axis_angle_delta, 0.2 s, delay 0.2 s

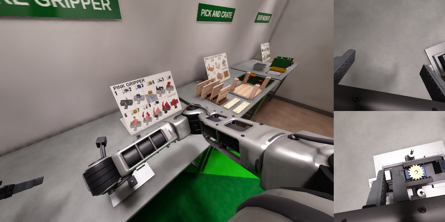R 396 73 93, 57 14 -81, 23 -97 0, 11. L 410 296 175, 55 -20 -81, -34 -94 0, 110. Base. Camera 118 -37 525, 71 -34 -61, -43 -90 0

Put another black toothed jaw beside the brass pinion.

right position: 0.0 0.0 -0.8; gripper: 0.0
base: 0.0 0.0 0.0
